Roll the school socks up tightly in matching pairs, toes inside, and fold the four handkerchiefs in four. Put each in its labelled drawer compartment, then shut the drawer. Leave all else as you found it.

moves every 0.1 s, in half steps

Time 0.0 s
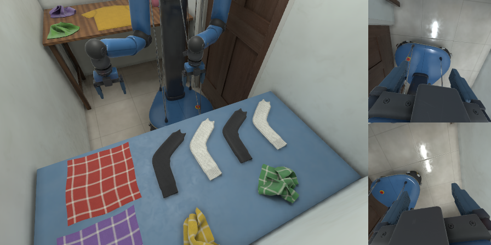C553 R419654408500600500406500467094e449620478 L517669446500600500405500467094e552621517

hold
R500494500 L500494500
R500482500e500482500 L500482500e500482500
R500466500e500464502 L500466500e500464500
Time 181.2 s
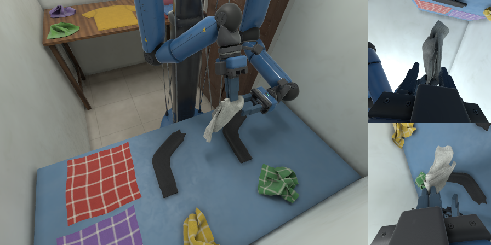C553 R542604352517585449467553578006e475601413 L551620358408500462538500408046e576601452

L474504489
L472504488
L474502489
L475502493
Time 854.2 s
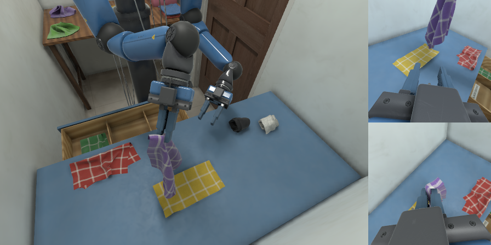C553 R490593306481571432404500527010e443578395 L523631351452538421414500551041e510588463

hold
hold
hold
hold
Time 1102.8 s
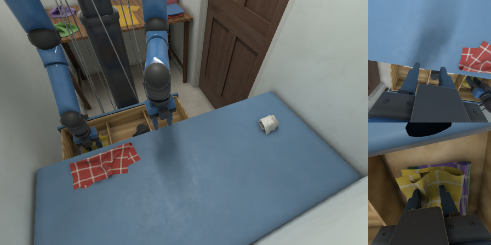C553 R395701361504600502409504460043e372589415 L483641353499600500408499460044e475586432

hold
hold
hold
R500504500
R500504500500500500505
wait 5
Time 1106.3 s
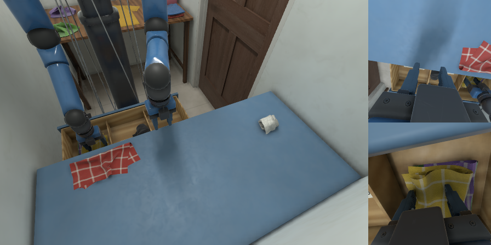C553 R398700362503600501409503459066e372589416 L483641352499600500408500460044e475586432

R500474500500502500500
R499464502499502502500
R498456499498500504500
R498452499
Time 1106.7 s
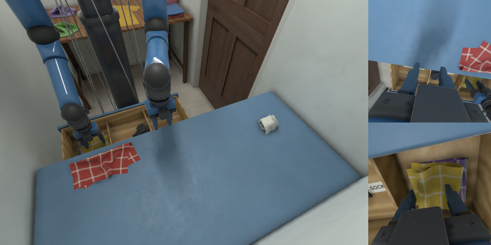C553 R397692362501600500408501460066e369588421 L483640353499600500408499460044e475586432

R500450500
R497450501
R498450499
R498450499
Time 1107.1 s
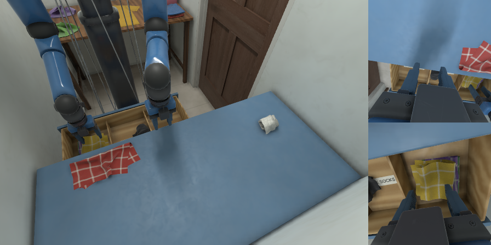C553 R397682362501600500408501460066e367587426 L483641352499600500408500460044e475586432

R498452499
R496452498
R496454498
R496460500
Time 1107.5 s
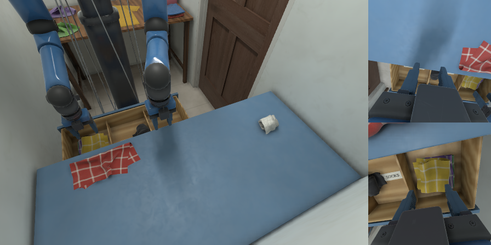C553 R396670362501600500408501460066e365586430 L483641352499600500408499460044e475586432

R498470499
R498478499
hold
hold
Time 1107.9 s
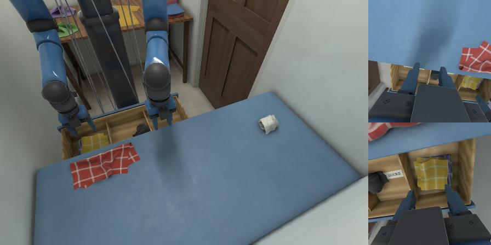C553 R396666362501600500408501460066e365585432 L483641352499600500408500460044e475586432

R500500500
hold
R500498500500500500497 L498500499
R502492496500496500497 L495500496500504500500
R501482494500490500494 L490498493500512500500
R500472489500484500500 L485498489500520500500
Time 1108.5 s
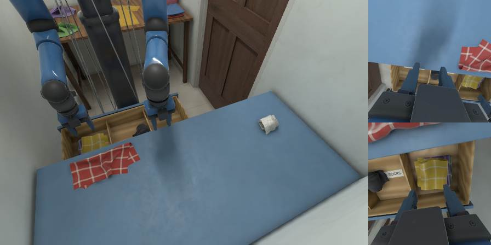C553 R396664361501600500410501456060e365585432 L481640352499600500407500464044e475586431

R502464486500480500494 L481500485500524500500
R502458481500476500500 L476500480498528499500
R503458479500474500494 L474498480498532499500
R502460477500474500500 L474498480500534500500
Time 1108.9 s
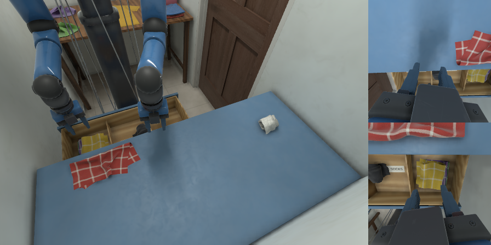C553 R397655357501600500419501441048e366586430 L476640348500600500401500485044e474585428

R502464477499472502495 L474500480500532500500
R504470476499472502500 L474500480500532500500
R505476474500474500500 L475500482500534500500
R503484473500474500500 L476498480500534500500
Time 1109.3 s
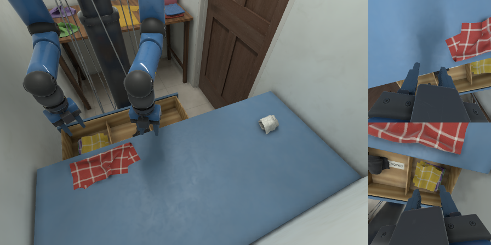C553 R397649352500600500432500427043e368587426 L471641344500600500400500508044e473584423

R502490472500472500500 L476500480500532500500
R502490470500472500500 L476500480500532500500
R504490471500474500500 L475500482500532500500
R505492469500474500500 L478500481500532500500
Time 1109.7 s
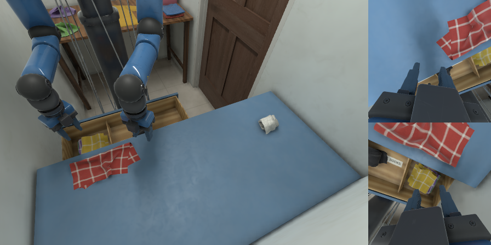C553 R398646345500600500451500413043e371588420 L465641339500600500407500536044e471582419

R504492467500474500500 L478498481500534500500
R504492467500472500500 L477500483500534500500
R504494467500472500500 L478500481499532502500
R504494467499474502500 L478500481499532502500
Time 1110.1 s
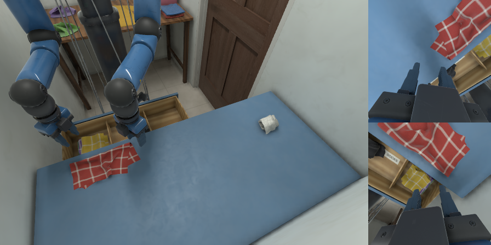C553 R399645337500600501470501404043e373589413 L460641335500600500419500558044e469580414

R505494465499474502500 L478500481500532500500
R506494463500472500500 L477502483500532500500
R506494463500472500500 L477502483500534500500
R507494461500474500500 L478502481500534500500
